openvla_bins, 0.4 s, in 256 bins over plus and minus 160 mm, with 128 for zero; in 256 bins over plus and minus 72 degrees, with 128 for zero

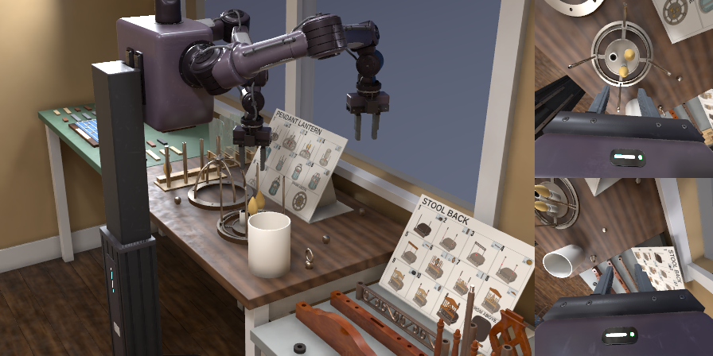R 280 -122 1936, 0 92 38, 98 -7 16, 38. L -45 -38 2083, 0 93 38, 99 6 -16, 50. Base. Camera 990, 0 -92 -38

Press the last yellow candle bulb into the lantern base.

130 129 128 128 128 128 87 130 128 128 128 128 128 116 103 152 122
